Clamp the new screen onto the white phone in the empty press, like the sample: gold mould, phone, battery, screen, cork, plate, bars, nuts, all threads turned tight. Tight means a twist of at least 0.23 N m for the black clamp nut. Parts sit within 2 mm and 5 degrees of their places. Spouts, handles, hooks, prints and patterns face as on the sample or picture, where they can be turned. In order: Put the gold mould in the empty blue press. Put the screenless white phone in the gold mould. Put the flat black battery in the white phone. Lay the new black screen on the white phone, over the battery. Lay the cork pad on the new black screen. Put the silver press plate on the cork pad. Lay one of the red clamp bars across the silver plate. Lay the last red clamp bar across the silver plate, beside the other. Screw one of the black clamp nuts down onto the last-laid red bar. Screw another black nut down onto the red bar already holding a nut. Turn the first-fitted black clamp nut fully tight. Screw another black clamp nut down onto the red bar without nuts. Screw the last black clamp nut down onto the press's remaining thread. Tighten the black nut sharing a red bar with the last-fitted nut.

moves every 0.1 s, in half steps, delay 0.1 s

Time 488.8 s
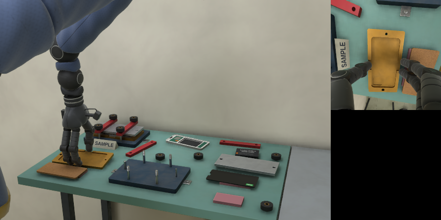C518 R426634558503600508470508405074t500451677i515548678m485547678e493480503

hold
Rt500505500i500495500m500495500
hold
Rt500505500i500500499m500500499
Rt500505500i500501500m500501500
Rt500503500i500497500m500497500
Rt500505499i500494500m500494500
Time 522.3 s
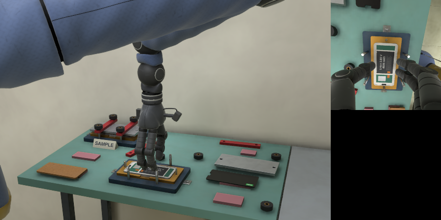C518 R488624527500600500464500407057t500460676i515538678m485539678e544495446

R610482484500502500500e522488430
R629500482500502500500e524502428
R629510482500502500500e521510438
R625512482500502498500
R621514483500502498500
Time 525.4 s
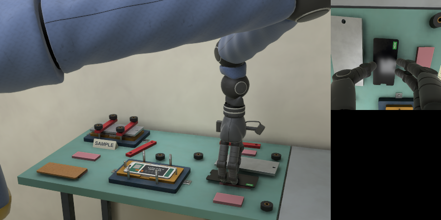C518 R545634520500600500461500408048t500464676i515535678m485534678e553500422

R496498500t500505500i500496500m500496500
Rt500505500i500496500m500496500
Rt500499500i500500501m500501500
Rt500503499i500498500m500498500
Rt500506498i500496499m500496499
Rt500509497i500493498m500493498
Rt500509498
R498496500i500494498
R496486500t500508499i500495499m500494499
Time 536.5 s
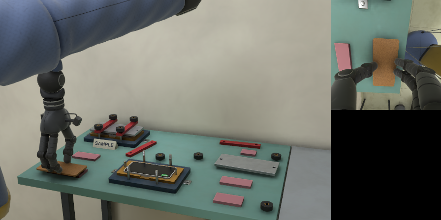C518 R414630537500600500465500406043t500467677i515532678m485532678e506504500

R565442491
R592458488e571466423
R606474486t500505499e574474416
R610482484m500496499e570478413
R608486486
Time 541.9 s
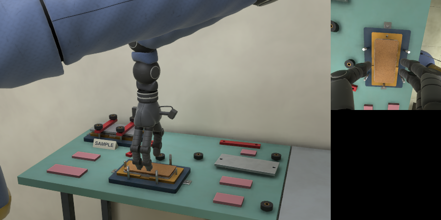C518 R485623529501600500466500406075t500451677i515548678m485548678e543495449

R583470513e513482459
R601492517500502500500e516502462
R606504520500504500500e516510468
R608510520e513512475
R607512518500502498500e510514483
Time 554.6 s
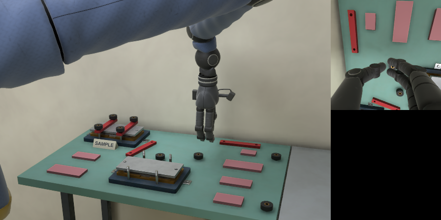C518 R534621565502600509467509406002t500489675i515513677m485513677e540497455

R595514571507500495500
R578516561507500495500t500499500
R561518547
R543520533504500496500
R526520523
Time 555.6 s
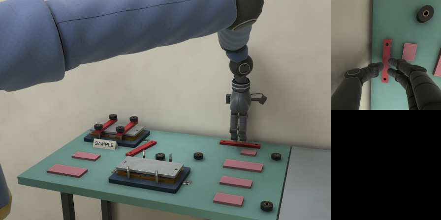C518 R562631585505599515468516407008t500484677i515514678m485514678e534509470

hold
hold
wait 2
R496502500
R496508500
R496512500
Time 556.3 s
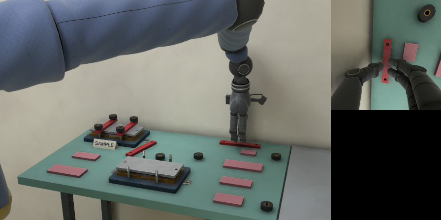C518 R561631586505599516468517407008t500484677i515514678m485514678e534510470

R496514500e495514509
R496510500e495508508
R496506500
hold
hold
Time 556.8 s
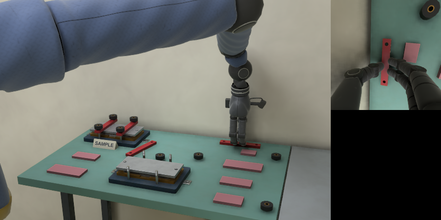C518 R561634585505599516468517407008t500484677i515514678m485514678e534511471

hold
Rt500505500m500501500
hold
Rt500505500
Rt500501499
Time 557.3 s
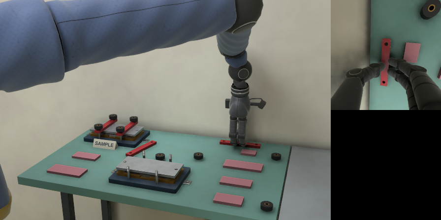C518 R561635586505599516468517407005t500487677i515515678m485515678e534511471

Rt500504498i500496499m500497499
Rt500504498
Rm500497499
Rt500504498
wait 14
R496486498500498500500
R491474493500494500500
R476456477500484500500t500505498m500497499
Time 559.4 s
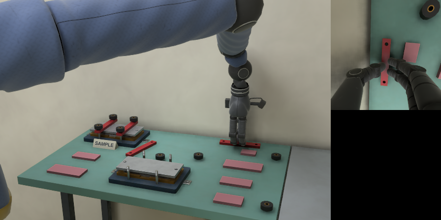C518 R561634585505599516469516406003t500489676i515514678m485514677e534510470

R456450459500472500500i500498499
R433454436500456500500t500499502i500499501m500500501
R431468436498454500500t500499502i500498501m500499501
R460486463i500497501m500498501
R487498492i500496501m500497501
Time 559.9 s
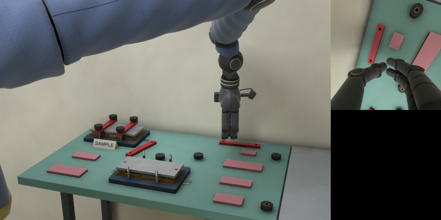C518 R549624574502599517496517402000t500492676i515511678m485512677e540498457

Ri500497500m500496500
R500498502500500502500t500503499i500498499m500498499
Rt500509497i500494497m500495498
Rt500513494i500490495m500492496
R496496498t500509496i500492497m500494498
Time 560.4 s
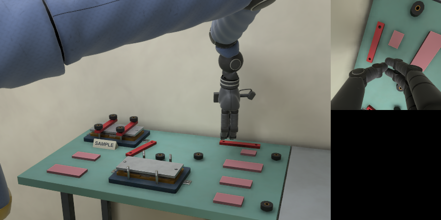C518 R548624573500599516499516401000t500495676i515507678m485507677e540498456

Rt500501499i500498499m500499499
Rt500499500i500499500m500501500
hold
Rt500501500
R504498504498504500500t500497501i500502500m500503501
R513498509494510499500t500485501i500513500m500513501
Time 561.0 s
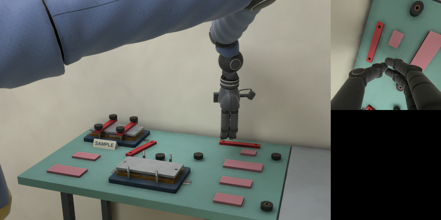C518 R548624573500599516499516401000t500494676i515507678m485508677e540498456

R526506521490518501500t500477501i500516500m500522501
R539514532486528500500t500477500i500523500m500520500
R541520533484530500500m500513500
R533520528486526500500i500510500
R523518515490518501500
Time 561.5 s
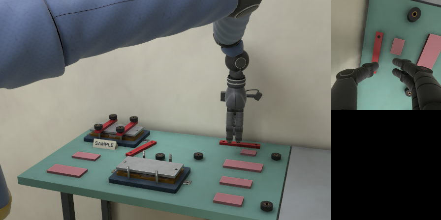C518 R556627579500600507480507402039t500468677i515529678m485530678e532504471

R511514507492514499500
R504508502496508500500
R498504502498504500500
R500500500
hold
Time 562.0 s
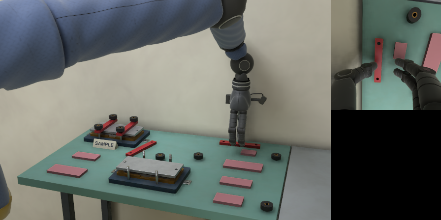C518 R560631581499600500470500405044t500466677i515532678m485532678e527509480

hold
hold
hold
R496502498
R496510498
R496512498
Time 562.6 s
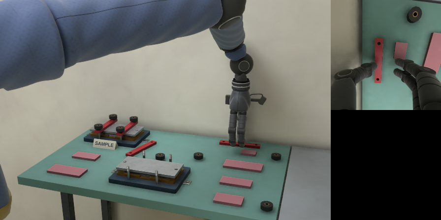C518 R559632581500600500469500405044t500466677i515532678m485532678e527510480

R498508498
R498504498
hold
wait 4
R496498500t500504500i500497500m500496500
Rt500512500i500489500m500488500
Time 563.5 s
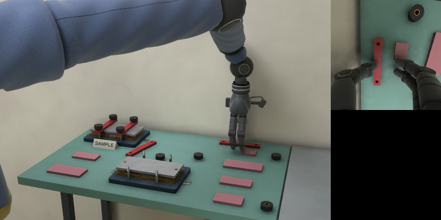C518 R560634580500600500469500405044t500466676i515532678m485532678e527511480

Rt500512500i500489500m500488500
Rt500512500i500489500m500488500
Rt500505500i500494500m500495500
Rt500505500i500496500m500495500
Ri500496500
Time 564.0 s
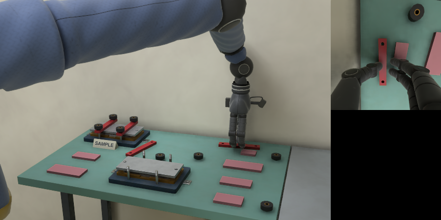C518 R559634581500600500469500405016t500481676i515519678m485518678e527511480

Rt500504498i500497499m500496498
Rt500511496i500492497m500491497
Rt500515494i500489496m500488496
Rt500511495m500491497
Rt500504498i500498499m500496498
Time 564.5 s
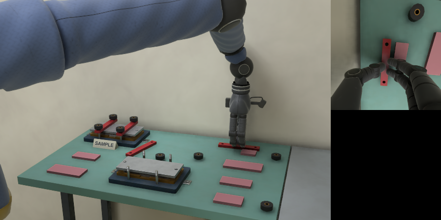C518 R559634581500600500469500405002t500488674i515512676m485512677e527511480

Rt500502499i500499500m500498499
Rt500501500i500501501m500499500
Rt500499500
Rt500501500i500501500
Rt500505498i500497498m500495498
Rt500510496i500492497m500491497
Rt500510496
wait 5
R498500498
hold
hold
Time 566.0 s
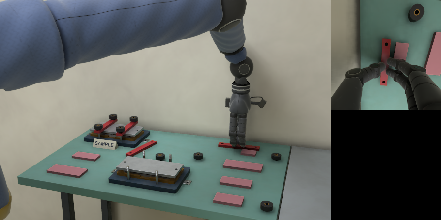C518 R560634580500600500469500405001t500488675i515512676m485511677e527511480

R496500500
hold
R496498500
R496488498500500498500
R491476493500496498500
R476458481500486500500
R456448465500472500500
R432452444500456500500
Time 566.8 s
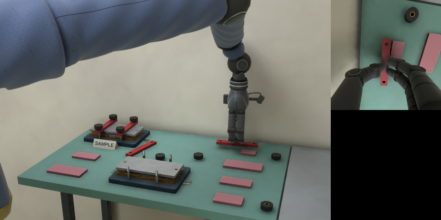C518 R558630579500600500474501404001t500488675i515512677m485511677e529507477

R413462428498444502500
R404472419498436502500e523438440
R402478419498434502500e516438443
R400478418498434502500
R401480417498434504500
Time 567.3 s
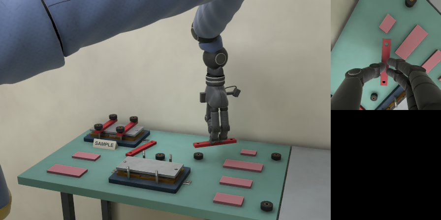C518 R534621558501600501529500404001t500488675i515512677m485511677e536489459

R399480416498432504500
R402480419498434502500
R408480425498438502500e497458472
R415484430498444502500e497464475
R428488442498452504500e496474483
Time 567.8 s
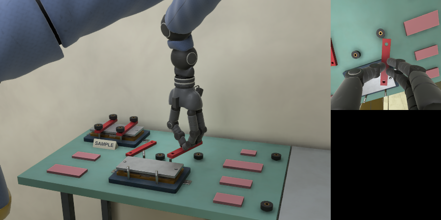C518 R509616537501600501578499437001t500488675i515512677m485511677e537475447

R443494453498462502500e497484490
R456500465498470502500
R465504474498476502500
R474508481498484502500
R481510488498490500500
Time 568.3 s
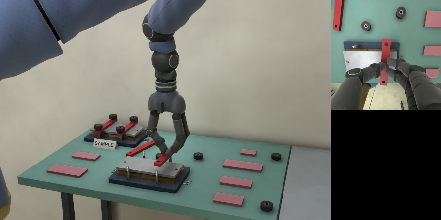C518 R497617526500600500593499463001t500488675i515512677m485511677e536470444

R489510493
R494506497500498502500
R496504500
hold
hold
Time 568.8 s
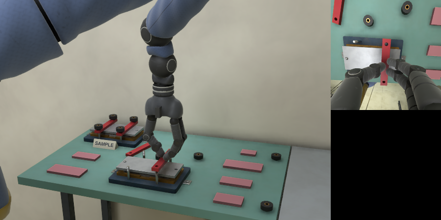C518 R495619525500600499594500466001t500488675i515512677m485511677e537472445

hold
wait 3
R498498500500500498500
hold
hold
hold
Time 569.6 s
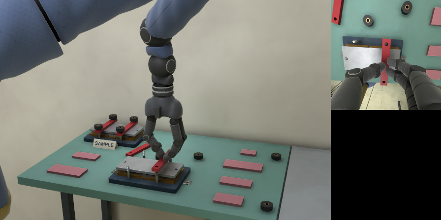C518 R495619525500600499594499466001t500488675i515512677m485511677e537472445

hold
R496498502502500498500
R496500502
R496502500
R496502500
R496502500
R498504500
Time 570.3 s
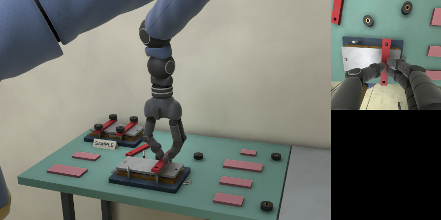C518 R495620525501600500594499466001t500488675i515512677m485511677e537472445

R498508500
R498508500
R498508500
R498506500
R498506500
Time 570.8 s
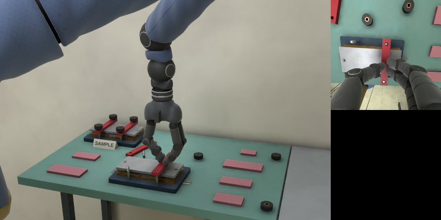C518 R495623525501600500594499466001t500488675i515512677m485511677e537474446

R498504500
R498502500
R498500500
hold
hold
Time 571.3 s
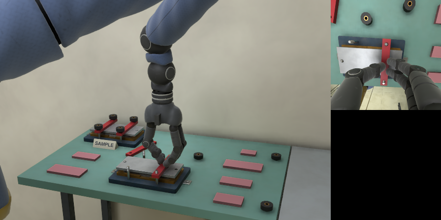C518 R495624525501600500594499466001t500488675i515512677m485511677e538475447

hold
R496498502t500509496i500495498m500493497
Rt500501499i500501500m500500499
Rt500492501i500507501m500507500
R498498500t500489502i500509502m500510501
Rt500490502i500508501
hold
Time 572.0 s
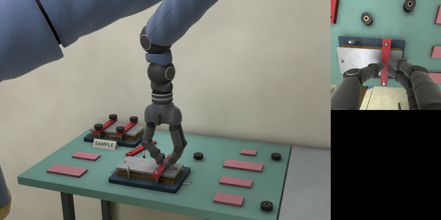C518 R495625525501600500594499466013t500482676i515517678m485517677e538475447

Ri500502500m500502500
hold
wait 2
R498492502
R496480504
R490470519500502500500
